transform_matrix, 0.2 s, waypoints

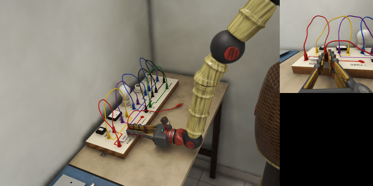R 682 226 60, 99 10 -8, 10 -99 2, 12. Base. Camera 145 1004 878, 43 -71 -55, -88 -46 -9
matrix: 0.073 0.101 0.992 0.682 0.024 -0.995 0.099 0.226 0.997 0.017 -0.075 0.060; gripper: 0.012
base: 0.000 0.000 0.000

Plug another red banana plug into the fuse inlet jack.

matrix: 0.082 0.101 0.992 0.682 0.021 -0.995 0.099 0.225 0.996 0.012 -0.083 0.059; gripper: 0.022
